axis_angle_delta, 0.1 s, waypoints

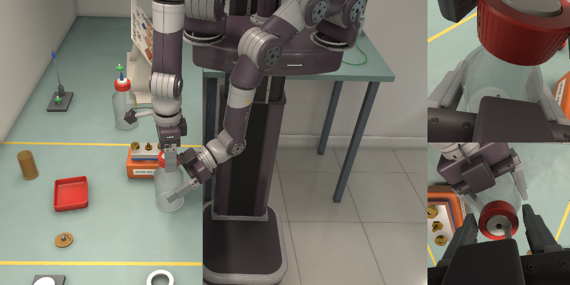R 381 -267 168, -1 0 -100, 97 24 -1, 65. L 387 -282 71, 43 -82 -38, -88 -47 1, 84. Base. Camera 1201 -173 888, -78 2 -63, -1 100 4

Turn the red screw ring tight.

right position: -0.1 0.0 0.1
left position: 0.0 0.0 0.0; rotation: 0.48 0.44 0.76 0.1; gripper: 7.4
base: 0.0 0.0 0.0
